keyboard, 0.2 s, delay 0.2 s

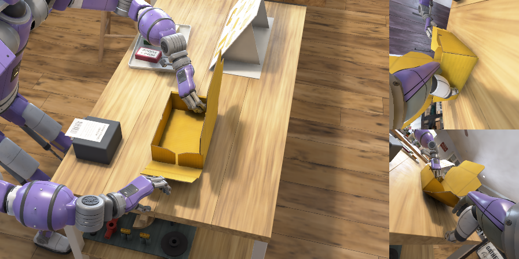R -102 1045 732, 47 85 24, 56 -50 66, 51, tips 15 14 124, 21 80 125, 4 80 125, -12 81 122. L 32 1061 1127, 65 75 -14, 19 2 98, 5, tips 17 -50 123, 21 -69 125, 4 -70 125, -12 -71 122. Base. Camera 1088, 1 72 69, 100 -1 0

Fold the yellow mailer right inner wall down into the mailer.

R> d4 r20 w18 q1 l1 L> x5
